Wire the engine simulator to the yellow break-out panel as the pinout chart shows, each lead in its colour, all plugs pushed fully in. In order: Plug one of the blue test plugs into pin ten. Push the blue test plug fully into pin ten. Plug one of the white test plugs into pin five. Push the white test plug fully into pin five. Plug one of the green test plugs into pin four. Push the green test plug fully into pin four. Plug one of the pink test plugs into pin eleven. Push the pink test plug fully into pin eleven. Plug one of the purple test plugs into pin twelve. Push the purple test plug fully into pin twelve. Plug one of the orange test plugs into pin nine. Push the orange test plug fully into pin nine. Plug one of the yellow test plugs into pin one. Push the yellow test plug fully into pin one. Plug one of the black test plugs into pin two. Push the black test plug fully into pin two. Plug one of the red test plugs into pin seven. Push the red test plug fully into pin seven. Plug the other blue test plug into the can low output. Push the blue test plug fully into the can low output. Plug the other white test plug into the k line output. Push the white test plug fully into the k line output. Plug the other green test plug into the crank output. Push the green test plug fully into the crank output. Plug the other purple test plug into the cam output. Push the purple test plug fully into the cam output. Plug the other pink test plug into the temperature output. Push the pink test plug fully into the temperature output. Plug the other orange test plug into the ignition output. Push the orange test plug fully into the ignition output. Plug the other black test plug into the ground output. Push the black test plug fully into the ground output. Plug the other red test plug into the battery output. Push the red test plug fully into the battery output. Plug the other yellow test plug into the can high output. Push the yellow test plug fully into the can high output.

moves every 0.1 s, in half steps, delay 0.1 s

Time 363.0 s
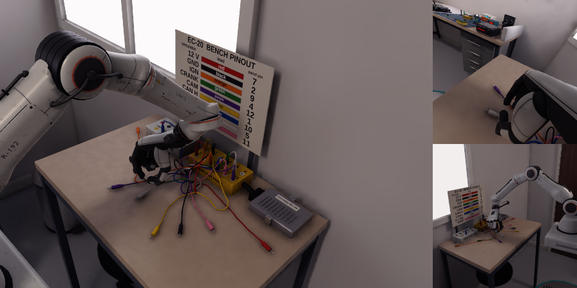C534 R457681460481595475420500560004t524548655i525586657m509562606r486557594l470556585e442563397

R491542485500502500500
R491540485
R491532487
R494520491
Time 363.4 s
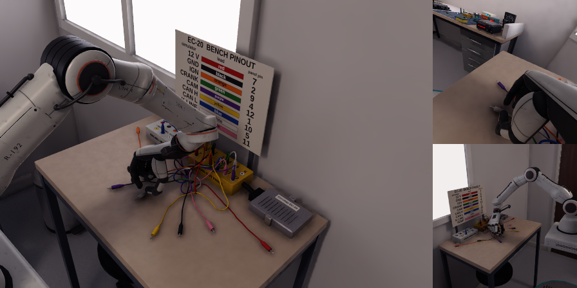C534 R455690457481595475420500561004t524548655i525586657m509562606r486557594l470556585e444565398

R497512494
R497508496
R500508498
hold
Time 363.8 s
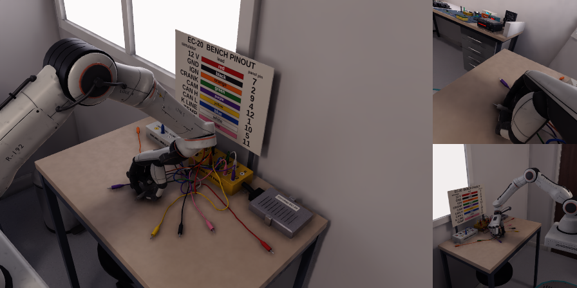C534 R455693457481595475420500561004t524548655i525586657m509562606r486557594l470556585e444566399

R500502498
Rt500504498i501495498m500500498r500501498l500500498
Rt501512495i502488494m500500496r500500496l500500496
Rt502521490i504480489m500500495r500500496
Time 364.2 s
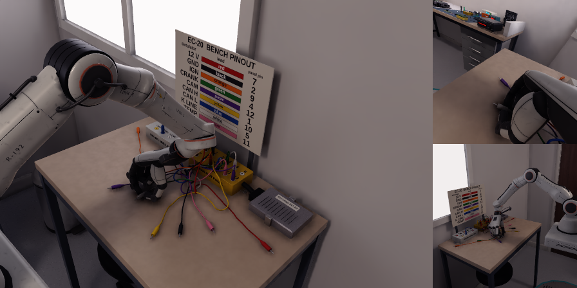C534 R455693457481595475420500561000t525551653i526582655m509562604r486557593l470556584e444567399

Rt503522489i504480489m500500495r500500496l501501496
Rt502518492i502484492m500500495r500500496l501501496
Rt501514494i500487494m500500496r500500496
Rt501512495i501489495m500500496r500501496l500501497
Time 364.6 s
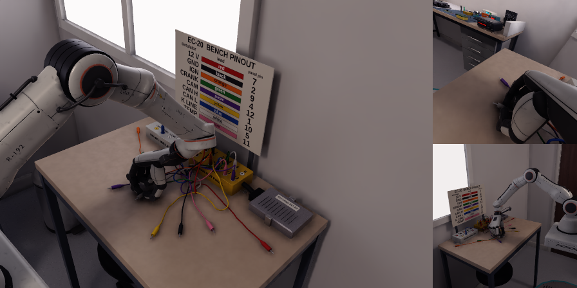C534 R455693457481595475420500561000t525554653i528579654m509562598r486557588l470557579e444566399

Rt501515493i501486493m500500496r500501496l500501497
Rt502517491i503483491m500500496r499501496l500501497
Rt502520489i503481489m500500496r499501497l500501497
Rt503523488i504479488m500501497r499502498l500501497
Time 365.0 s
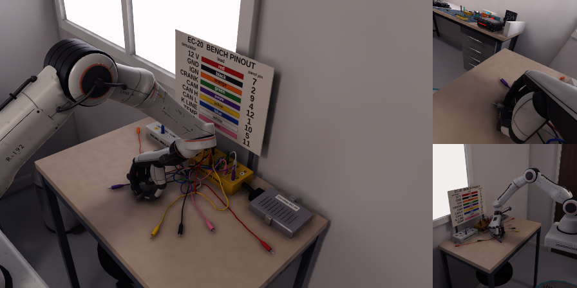C534 R455693457481595475420500561000t525554653i527579655m509562593r486558583l470558575e444566399

Rt503524487i504478487m500502498r500502498l500501498
Rm500502498
Ri505477486m500501499r500502499
R500494498
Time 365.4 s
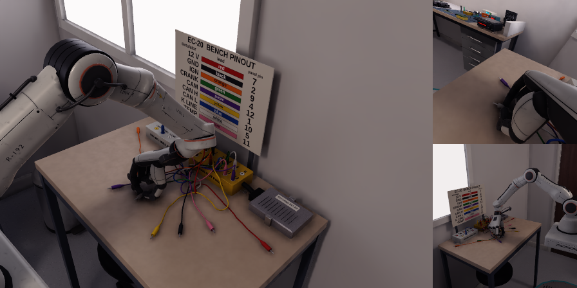C534 R455693457481595475420500561000t525555654i526579655m509564589r486560580l469559572e444566399

R500486498502502500500
R500474500509504502500t503523487i505478487
R503464504517508505500t502519490i504482490m500501498r499501498l500501499
R506454509527516505500t502515492i503486492m500501497r499501497l500501498
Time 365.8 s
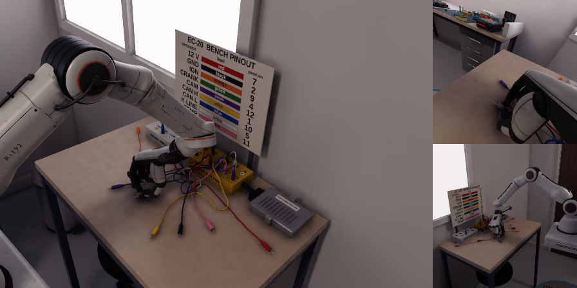C534 R455690457480596480422496562000t525555654i526579656m509564589r486561579l469560572e443562396

R506448511536522507500m500500499r500501498l500500499
R505448513542526506500t502518491i503483491m500500501r500501500l501499501
R505456517546528505500t502520489i503481489r500500501
R504462522547532503500t503522487i501479486m500500501
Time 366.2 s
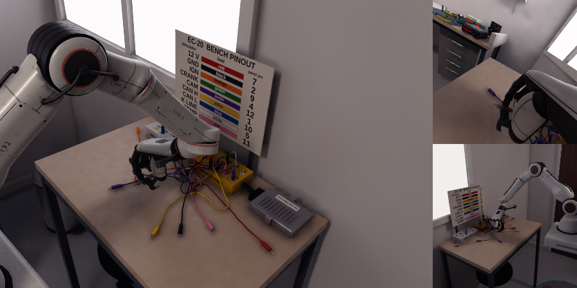C534 R456679462475596510433475570000t524554654i533578656m509565587r486562578l468560571e442553386

R503466526547534499500t506525485i498478485m500499501
R499470529543536492500
R498472531538536487500
R499472535535536481500
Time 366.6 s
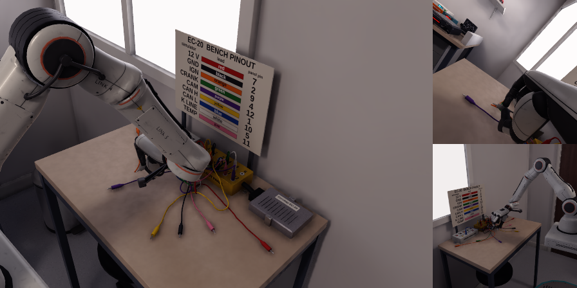C534 R457671470485587546451453573000t522555654i526579657m509564588r486561579l469560572e439547380

R497472537532536474500
R496470542526536466500
R494468544521534459500
R495470546516532454500
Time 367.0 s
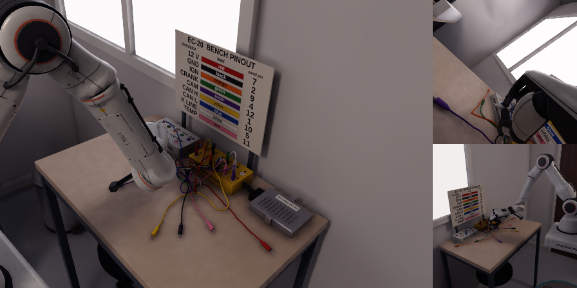C534 R459665480518575564460446574000t523555654i526579657m509564588r486561579l469560572e429541381

R495472548509530453500
R496474552503530453500
R496480554499530451500
R497488558493530452500
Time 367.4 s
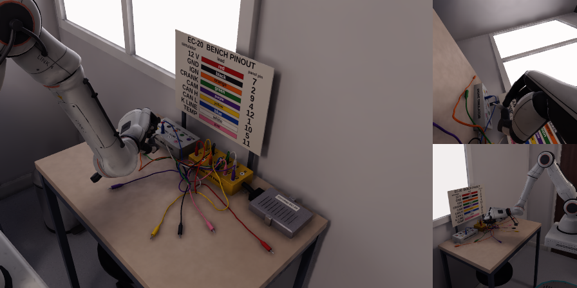C534 R460658490555559559461456581000t523554654i526579657m509564588r486561579l469560572e417540387

R498494562487532456500
R500496563484532460500
R498498565483534465500
R501496567483536473500
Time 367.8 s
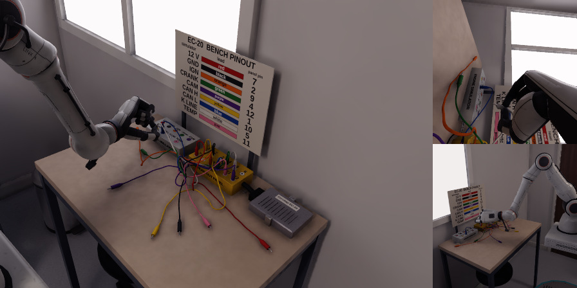C534 R462657502582543537471476593000t523554655i526579657m509564588r486561579l469560572e407545399

R503496569480538479500
R509498568479538488500
R517504566482538493500
R523510557486536501500
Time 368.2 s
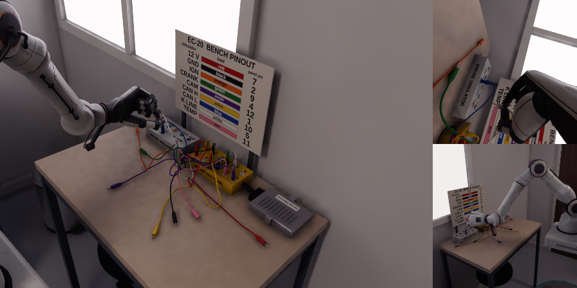C534 R465657515594535505497493600000t523554655i526579657m509564588r486561579l469560572e400557412

R524514542491528504500
R523514526494516503500
R517510513498508502500t507525485
R511504506
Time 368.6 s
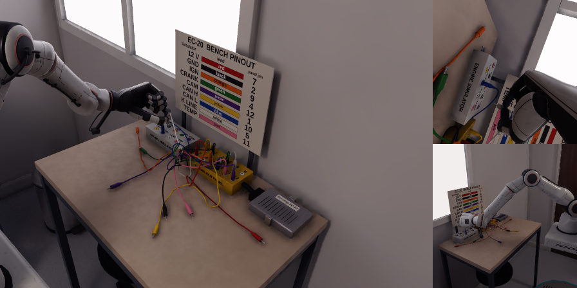C534 R470661522592536484516501599000t523554655i526579657m509564589r486561579l469560572e400567419

R504500501
hold
hold
hold
